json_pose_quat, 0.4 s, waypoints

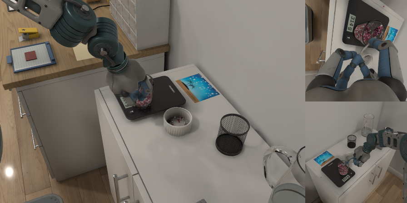R 570 -5 118, 35 15 -93, 83 -50 23, 0, tips 0 -9 156, 62 0 162, 0 10 157, 8 0 142. Camera 344 -627 709, 30 67 -68, 92 -40 1
{"arm": {"position": [0.570, -0.005, 0.118], "rotation": [0.026, 0.845, 0.499, 0.191], "gripper": 0.000, "thumb": [0.000, -0.009, 0.156], "index": [0.062, 0.000, 0.162], "middle": [0.000, 0.010, 0.157], "ring": [0.008, 0.000, 0.142]}}

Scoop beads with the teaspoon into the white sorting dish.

{"arm": {"position": [0.567, -0.012, 0.113], "rotation": [-0.029, 0.825, 0.475, 0.305], "thumb": [0.000, -0.003, 0.153], "middle": [0.000, 0.006, 0.155], "ring": [0.003, 0.000, 0.146]}}
